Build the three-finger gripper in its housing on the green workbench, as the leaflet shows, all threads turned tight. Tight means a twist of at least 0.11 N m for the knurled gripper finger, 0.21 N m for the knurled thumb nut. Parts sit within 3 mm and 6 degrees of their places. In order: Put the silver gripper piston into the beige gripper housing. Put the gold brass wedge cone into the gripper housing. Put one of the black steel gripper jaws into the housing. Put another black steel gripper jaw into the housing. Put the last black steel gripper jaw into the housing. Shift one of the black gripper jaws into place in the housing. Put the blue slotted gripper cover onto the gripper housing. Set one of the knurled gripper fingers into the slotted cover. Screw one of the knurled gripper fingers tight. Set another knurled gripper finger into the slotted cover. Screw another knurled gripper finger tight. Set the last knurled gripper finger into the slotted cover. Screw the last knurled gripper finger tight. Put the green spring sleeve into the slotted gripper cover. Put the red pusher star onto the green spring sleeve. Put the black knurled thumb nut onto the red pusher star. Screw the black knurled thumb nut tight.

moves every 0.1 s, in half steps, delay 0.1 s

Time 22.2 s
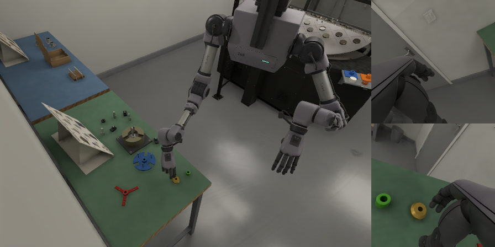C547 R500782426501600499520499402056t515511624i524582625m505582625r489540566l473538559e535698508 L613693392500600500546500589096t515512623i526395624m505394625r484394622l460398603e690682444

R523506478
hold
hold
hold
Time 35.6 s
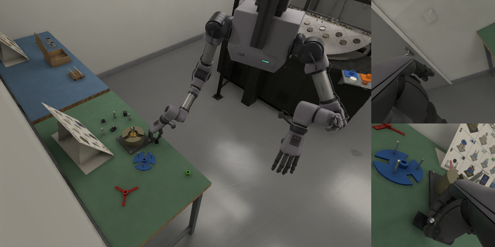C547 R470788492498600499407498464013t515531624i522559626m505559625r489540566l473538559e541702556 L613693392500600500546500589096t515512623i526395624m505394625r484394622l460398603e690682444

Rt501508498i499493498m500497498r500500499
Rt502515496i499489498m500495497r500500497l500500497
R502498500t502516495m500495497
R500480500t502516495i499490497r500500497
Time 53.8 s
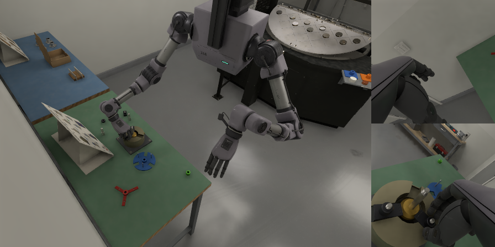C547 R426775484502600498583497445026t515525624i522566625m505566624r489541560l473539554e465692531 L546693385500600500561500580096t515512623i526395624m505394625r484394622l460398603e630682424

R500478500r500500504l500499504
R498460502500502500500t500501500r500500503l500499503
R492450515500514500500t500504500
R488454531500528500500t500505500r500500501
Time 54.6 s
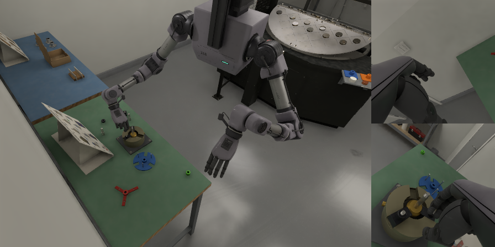C547 R421767496502600499556498417025t515527624i522567625m505567625r489540566l473538559e466692555 L546693385500600500561500580096t515512623i526395624m505394625r484394622l460398603e630682424

R471532597498560500500
R473530598500554500500
R475528598500550500500
R475526598500550502500
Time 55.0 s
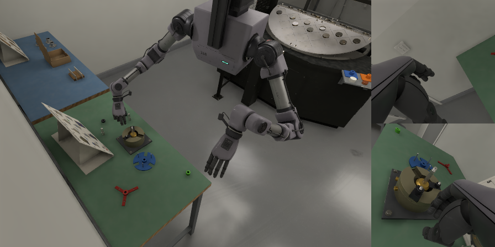C547 R416774517501600498517498402024t515527624i522567625m505567625r489540566l473538559e467685575 L546693385500600500561500580096t515512623i526395624m505394625r484394622l460398603e630682424

R475526598500548502500
R478524590500542502500
R482518574500534500500
R486512555500526500500
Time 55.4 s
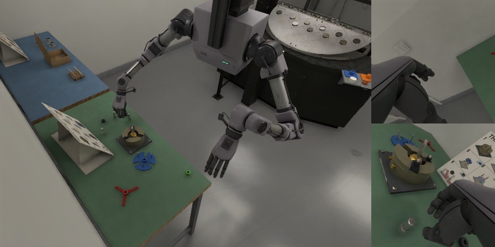C547 R411779537500600498483498401024t515527624i522567625m505567625r489540566l473538559e468678586 L546693385500600500561500580096t515512623i526395624m505394625r484394622l460398603e630682424

R493508529
hold
R500500500500500500500
hold
B499500500
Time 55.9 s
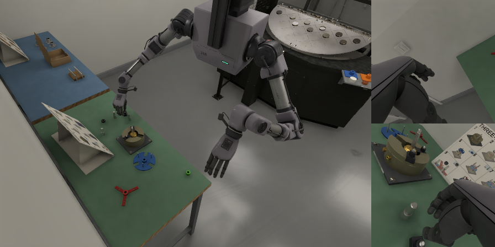C547 R409780542500600497475497403024t515527624i522567625m505567625r489540566l473538559e467676589 L546693385500600500561500580096t515512623i526395624m505394625r484394622l460398603e630682424

B493496500
B484489501
B479485501
B484489501
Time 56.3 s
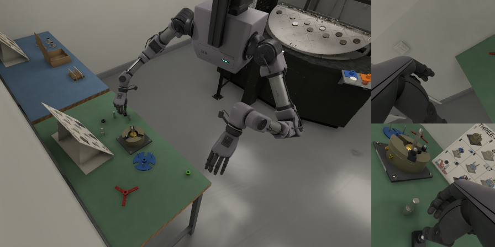C547 R410780547500600497475497403024t515527624i522567625m505567625r489540566l473538559e468677592 L546693390500600500560500580096t515512623i526395624m505394625r484394622l460398603e631682428

hold
hold
hold
hold
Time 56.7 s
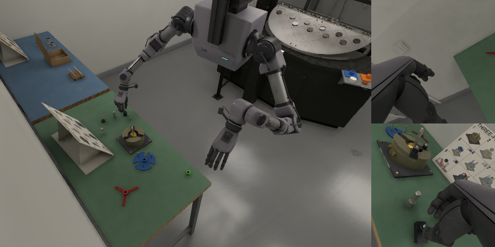C547 R410780550500600497475497403024t515527624i522567625m505567625r489540566l473538559e468676597 L547693394500600500560500580096t515512623i526395624m505394625r484394622l460398603e631682433

hold
hold
R498518502t500497500i500503500m500503500
R496536504
R498536500t500497500
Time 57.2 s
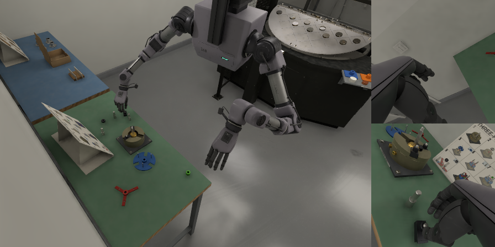C547 R410782550500600498475498403026t515527624i522567625m505567625r489540566l473538559e468678595 L547693394500600500560500580096t515512623i526395624m505394625r484394622l460398603e631682433

R500528500
R500516502
hold
hold
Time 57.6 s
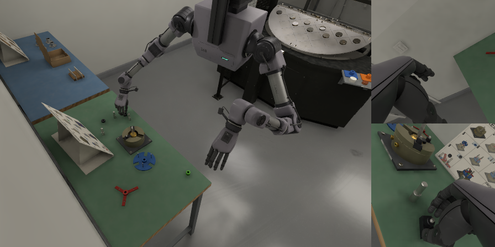C547 R410788550500600497475497403031t515524624i522569625m505570625r489540566l473538559e467682589 L547693394500600500560500580096t515512623i526395624m505394625r484394622l460398603e631682433

R500500500
Rt500502500i500499500m500499500
Rt500506500i500496500m500496500
hold
Rt500505500i500496500m500495500
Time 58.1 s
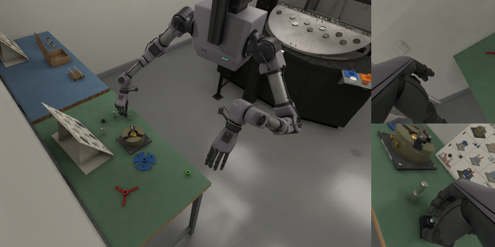C547 R409788550500600497475497403027t515526624i522568625m505568625r489540566l473538559e467682589 L547693394500600500560500580096t515512623i526395624m505394625r484394622l460398603e631682433

Rt500504500i500496500m500495500
Rt500504500i500496500m500495500
Rt500504500i500496500m500495500
Rt500499500i500495500m500495500
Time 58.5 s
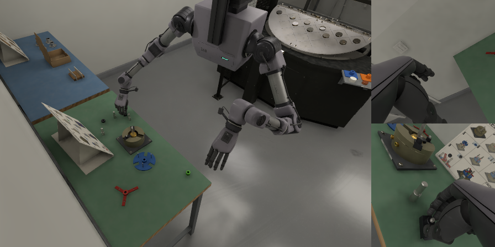C547 R409788550500600497475497403016t515532624i522563625m505562625r489540566l473538559e468682589 L547693394500600500560500580096t515512623i526395624m505394625r484394622l460398603e631682433

Rt500499500i500495500m500495500
Rt500505498i500499499m500499499
Rt501515496i500497499m500497498r500500498l500500499
Rt502523492i500493497m500494496r500500497l500500497
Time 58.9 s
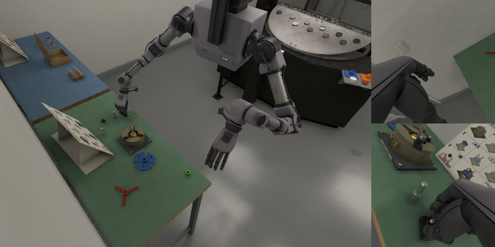C547 R409788550500600497475497403012t515532624i522560625m505559625r489540566l473538559e467682589 L547693394500600500560500580096t515512623i526395624m505394625r484394622l460398603e631682433

R498496500t503522492i499490496m500491495r500500497
R498476500t502520493i499489496m500490495r500500497l500500498
R500454498r500500497l500500498
R507438489500498502500r500500497l500500498
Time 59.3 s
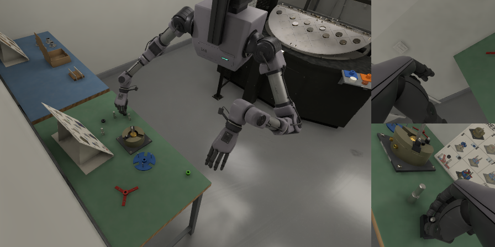C547 R409784550500600498475498403009t515535624i522560625m505559625r489540562l473538556e468681591 L547693394500600500560500580096t515512623i526395624m505394625r484394622l460398603e631682433

R515430476r500500497l500500498
R527434459498496502500
R537442442498496504500r500501497l500501498
R547452425497496506500
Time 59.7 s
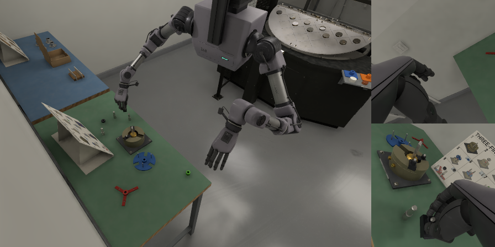C547 R413770544498600497477497403009t515535624i522560625m505559625r489540558l473538554e468671603 L546693394500600500560500580096t515512623i526395624m505394625r484394622l460398603e631682433

R550460417497494506500
R552462413495492506500r500502499l500501499
R552464417497488506500
R552464417497482506500
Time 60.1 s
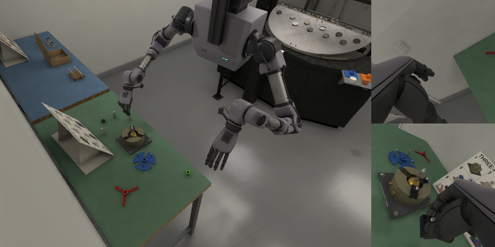C547 R424762526494600495483494402009t515535624i522560625m505559625r488542556l472539552e475674605 L547693394500600500560500580096t515512623i526395624m505394625r484394622l460398603e631682433

R550464415495474506500
R550464415495460506500
R550464417495448506500
R545470427495438506500
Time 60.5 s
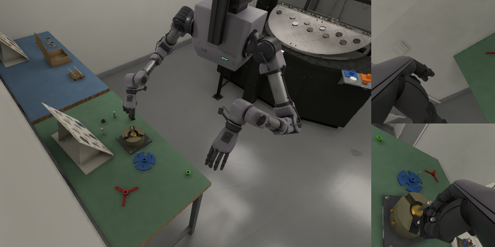C547 R435754508491599491507492401009t515535624i522560625m505559625r488543556l472539552e482683599 L547693394500600500560500580096t515512623i526395624m505394625r484394622l460398603e631682433

R539480436496432504500
R533502443496432502500
R530528447496434500500
R523556460496452498500
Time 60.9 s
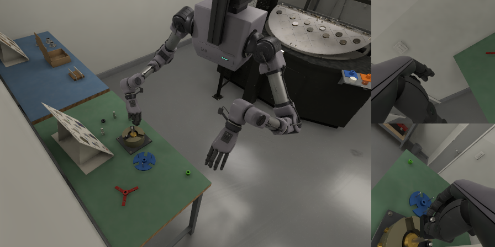C547 R443752494493599484553490416009t515535624i522560625m505559625r488543556l472539552e481691585 L547693394500600500560500580096t515512623i526395624m505394625r484394622l460398603e631682433

R513570477498472498500
R507568493500486500500
R502552498
R500530500500500500500
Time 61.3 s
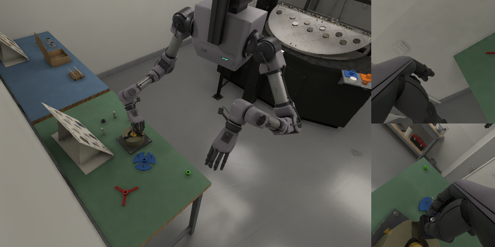C547 R446766489498598482568488428009t515535624i522560625m505559625r488543556l472539552e483698568 L547693394500600500560500580096t515512623i526395624m505394625r484394622l460398603e631682433

hold
hold
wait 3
R498500500
hold
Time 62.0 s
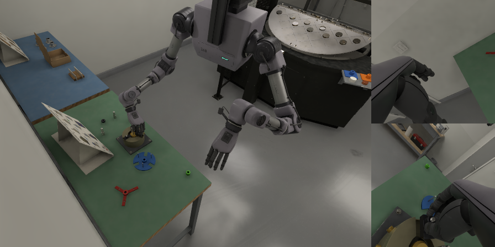C547 R446768489498598482568488428009t515535624i522560625m505559625r488543556l472539552e483699566 L547693394500600500560500580096t515512623i526395624m505394625r484394622l460398603e631682433

R498498500
hold
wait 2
R500506500502496502500
R500514500502492502500
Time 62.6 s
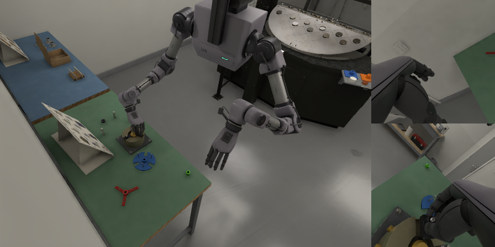C547 R446769489497598482568489428009t515535624i522560625m505559625r488543556l472539552e483699566 L547693394500600500560500580096t515512623i526395624m505394625r484394622l460398603e631682433

R500512498502494502500
R498508500
R500504504
R501502506
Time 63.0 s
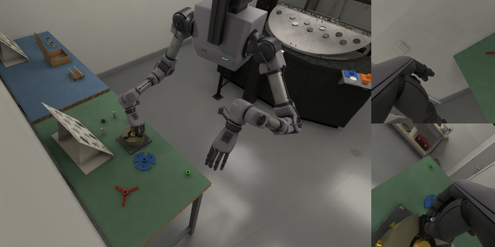C547 R446771489497599483571490430009t515535624i522560625m505559625r488543556l472539552e483699563 L547693394500600500560500580096t515512623i526395624m505394625r484394622l460398603e631682433

R501500506
R502500504
R500502500508500497500
R498504496519500494500
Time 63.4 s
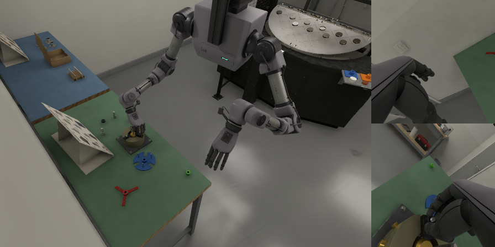C547 R446771490497599484571491430010t515535624i522560625m505559625r488543556l472539552e483699564 L547693394500600500560500580096t515512623i526395624m505394625r484394622l460398603e631682433

R497508492521500494500
R499510492519500494500
R499510492513500495500
R501510494508500499500
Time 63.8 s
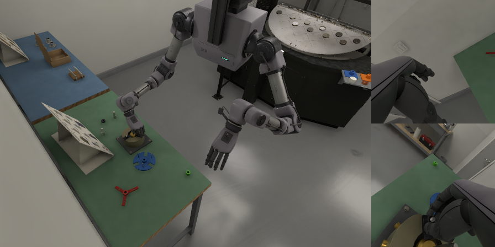C547 R446773489502600497571497429009t515535624i522560625m505559625r488543556l472539552e483700556 L547693394500600500560500580096t515512623i526395624m505394625r484394622l460398603e631682433

R500506498
hold
hold
R500500500t502514495i499491497m500492497l500501499
Rt501505499i500497499m500497499l500500499
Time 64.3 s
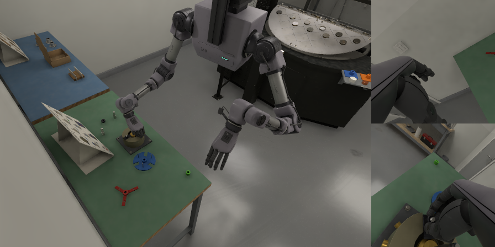C547 R446775489502600500571499429009t515535624i522560625m505559625r488543556l472539552e483700553 L547693394500600500560500580096t515512623i526395624m505394625r484394622l460398603e631682433

Rt500499500i500501500m500501500l500499500
Rl500499501
Ri500501500m500501500
Rt500500499i500501500m500501500
Rt500498500i500503500m500503500
Rt500494500i500505500m500505500r500499503l500500502
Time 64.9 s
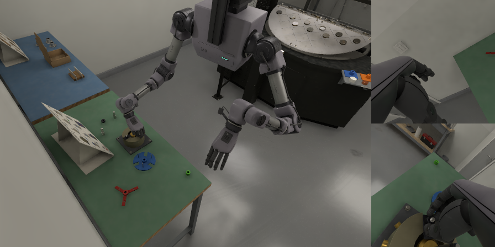C547 R446775489502600500571499429014t515533624i522562625m505561625r488543556l472539552e483700553 L547693394500600500560500580096t515512623i526395624m505394625r484394622l460398603e631682433

Ri500503500r500499505l500499505
Rr500499505
R500496500t500499500r500499505l500499504
R500478500r500499505l500499503
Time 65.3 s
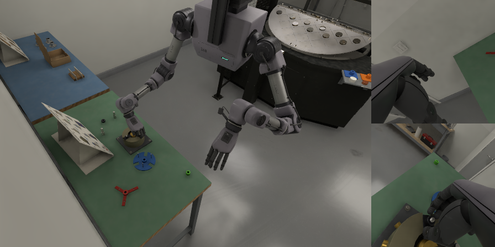C547 R446775489502600500571499429024t515527624i522566625m505566625r488542560l473538556e483700553 L547693394500600500560500580096t515512623i526395624m505394625r484394622l460398603e631682433

R500456500r500499504
R498440502500506500500
R495434506500516500500r500499501l500500501
R489438511498536500500
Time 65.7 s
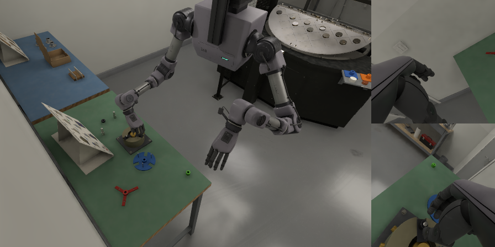C547 R446766489501600500570499428024t515527624i522566625m505566625r489541565l473537559e483700557 L547693394500600500560500580096t515512623i526395624m505394625r484394622l460398603e631682433

R484446516498558502500
R484466518498570502500
R484484518498574502500
R484494518500574504500
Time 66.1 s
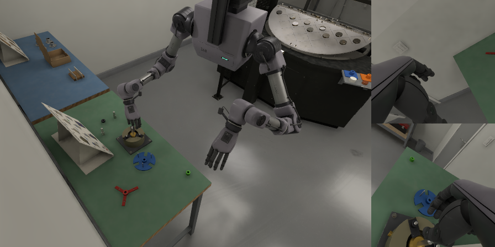C547 R443755492500600499538499408024t515527624i522566625m505566625r489540566l473537560e484697573 L547693394500600500560500580096t515512623i526395624m505394625r484394622l460398603e631682433

R482496518500576504500
R482498518500576504500
R482500518499574506500
R482500518501576506500
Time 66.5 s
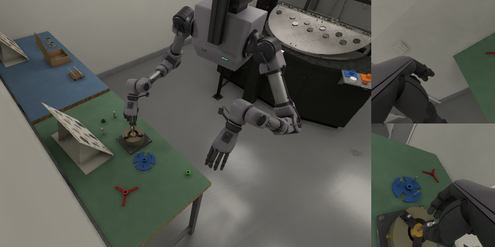C547 R439754496497600500484499401024t515527624i522566625m505566625r489540566l473537560e494697581 L547693394500600500560500580096t515512623i526395624m505394625r484394622l460398603e631682433

R482500518504576504500
R480502518504576504500
R482510518504576504500
R484530516504570504500
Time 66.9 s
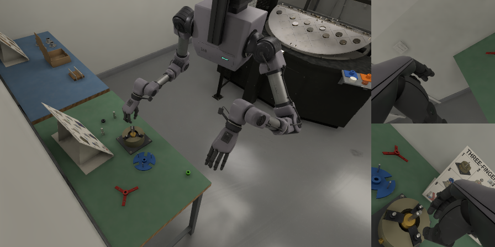C547 R434753500496600503434499425024t515527624i522566625m505566625r489540566l473537560e507700576 L547693394500600500560500580096t515512623i526395624m505394625r484394622l460398603e631682433

R485552512506560503500
R491560507504538502500
R498554504502518502500
R502534502
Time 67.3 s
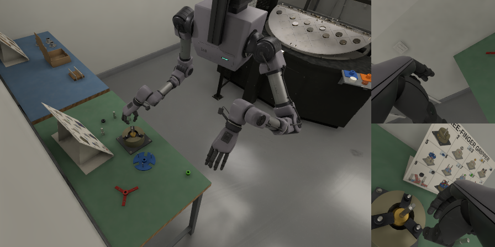C547 R431762502496600507409499459024t515527624i522566625m505566625r489540566l473537560e513702566 L547693394500600500560500580096t515512623i526395624m505394625r484394622l460398603e631682433

hold
hold
hold
R500520502t500498500i500502500m500502500
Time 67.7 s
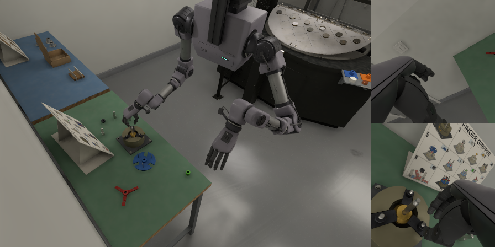C547 R432766503496600507408499461024t515527624i522566625m505566625r489540566l473537560e513703565 L547693394500600500560500580096t515512623i526395624m505394625r484394622l460398603e631682433

R502538502t500497500i500504500m500504500
R502538502
R500526500
R500516500
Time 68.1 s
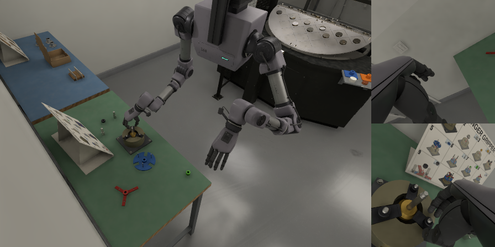C547 R432773503496600507408499461030t515524624i523570625m505570625r489540566l473537560e513703564 L547693394500600500560500580096t515512623i526395624m505394625r484394622l460398603e631682433

hold
R500500500
hold
Rt500502500i500498500m500498500
Rt500505500i500495500m500495500
Rm500495500
